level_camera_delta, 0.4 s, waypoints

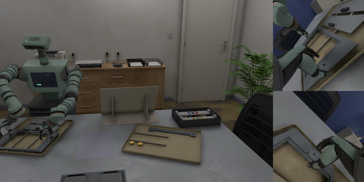R -807 701 1253, -1 100 1, -99 -1 13, 54, tips 13 6 105, 18 72 105, 3 73 105. L -542 701 1218, 0 100 0, 99 0 -13, 36, tips 13 -6 105, 13 -73 106, 5 -37 63. Base. Camera 742, 0 31 95, 100 0 0

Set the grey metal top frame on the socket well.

R500516500500499499499t500500500i500500500m500500500 L500516500500499499501t500501500i500500500m500500499 B500499500
